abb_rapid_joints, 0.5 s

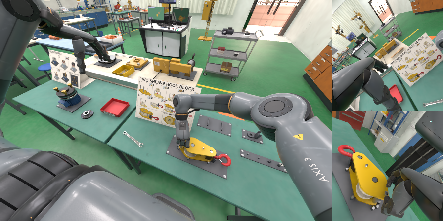R joints 96 8 -119 56 -39 88 25, 427 62 881, 0 0 -100, -91 -41 1, 12, tips 17 26 107, 26 66 109, 6 43 75, -13 40 66. L joints -16 79 59 124 91 -97 22, 404 451 1246, 0 0 -100, -100 0 0, 96, tips 17 13 122, 29 -106 123, 6 -107 125, -18 -107 121. Torso joints 682. Base. Camera 123 31 1437, 62 27 -73, 40 -92 0
T_ROB_R: MoveAbsJ [96.1,8.1,-118.7,56.4,-38.9,88.3,25.0], vmax, fine, tool0;
T_ROB_R: g_MoveTo 12.0;
T_ROB_R: Set_thumb [17.5,26.4,107.3];
T_ROB_R: Set_index [25.7,66.5,109.0];
T_ROB_R: Set_middle [5.6,43.4,75.2];
T_ROB_R: Set_ring [-13.1,40.2,66.3];
T_ROB_L: MoveAbsJ [-16.3,79.3,58.8,124.3,91.0,-97.0,22.2], vmax, fine, tool0;
T_ROB_L: g_MoveTo 96.0;
T_ROB_L: Set_thumb [16.9,12.7,121.9];
T_ROB_L: Set_index [29.1,-106.0,123.5];
T_ROB_L: Set_middle [5.6,-106.9,124.6];
T_ROB_L: Set_ring [-18.0,-107.0,121.0];
Set_torso [682.5];
Set_base [0.0,0.0,0.0];

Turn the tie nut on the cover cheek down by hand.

T_ROB_R: MoveAbsJ [95.1,7.0,-119.1,54.7,-39.1,88.2,24.5], vmax, fine, tool0;
T_ROB_R: g_MoveTo 12.5;
T_ROB_R: Set_thumb [17.6,26.3,107.3];
T_ROB_R: Set_index [26.1,66.6,108.6];
T_ROB_R: Set_middle [5.6,43.5,75.3];
T_ROB_R: Set_ring [-13.2,40.2,66.4];
